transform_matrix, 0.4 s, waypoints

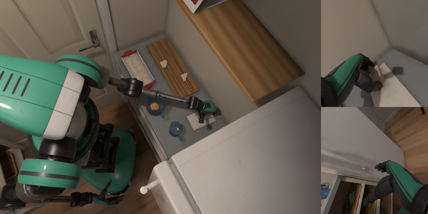R 186 -235 766, 68 73 -11, 66 -67 -36, 96, tips 15 -12 123, 21 106 124, 4 106 125, -13 107 122, -28 104 102. L 692 247 875, 18 -4 -98, -93 -32 -16, 34, tips 15 -12 125, 15 -79 125, 6 -43 74, -10 -40 66, -21 -39 59. Base. Camera 348 -225 2089, 3 37 -93, 99 9 7
right matrix: 0.332 0.656 0.678 0.186 -0.168 -0.666 0.727 -0.235 0.928 -0.355 -0.111 0.766; gripper: 0.096; thumb: 0.015 -0.012 0.123; index: 0.021 0.106 0.124; middle: 0.004 0.106 0.125; ring: -0.013 0.107 0.122; little: -0.028 0.104 0.102
left matrix: 0.306 -0.935 0.181 0.692 -0.947 -0.318 -0.045 0.247 0.100 -0.158 -0.982 0.875; gripper: 0.034; thumb: 0.015 -0.012 0.125; index: 0.015 -0.079 0.125; middle: 0.006 -0.043 0.074; ring: -0.010 -0.040 0.066; little: -0.021 -0.039 0.059
base: 0.000 0.000 0.000

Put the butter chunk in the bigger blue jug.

left matrix: 0.293 -0.939 0.181 0.686 -0.951 -0.306 -0.043 0.248 0.096 -0.160 -0.982 0.905; gripper: 0.017; thumb: 0.016 -0.018 0.124; index: 0.015 -0.072 0.125; middle: 0.006 -0.044 0.068; ring: -0.010 -0.040 0.062; little: -0.020 -0.039 0.056
